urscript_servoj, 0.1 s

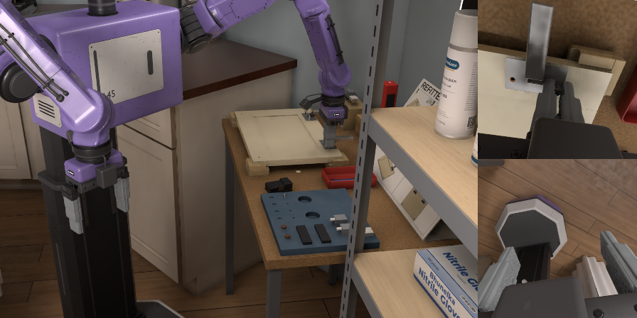R joints 166 28 5 140 118 44 -149, 340 -250 981, 0 0 -100, -1 -100 0, 94. L joints 131 32 -43 102 43 -32 -23, 305 588 842, 0 -1 -100, 77 -64 0, 8. Torso joints 785. Base. Camera 1145 -757 1548, -60 67 -44, 74 67 1
servoj([2.8922, 0.4939, 0.0859, 2.4481, 2.0537, 0.7720, -2.6036]) # right
rq_move(0) # right
servoj([2.2797, 0.5637, -0.7453, 1.7724, 0.7448, -0.5613, -0.3968]) # left
rq_move(233) # left
set_torso([0.785])
set_base([0.000, 0.000, 0.0000])

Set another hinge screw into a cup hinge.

servoj([2.2794, 0.5644, -0.7451, 1.7716, 0.7448, -0.5617, -0.3968]) # left
rq_move(192) # left
set_base([0.000, 0.000, -0.0006])
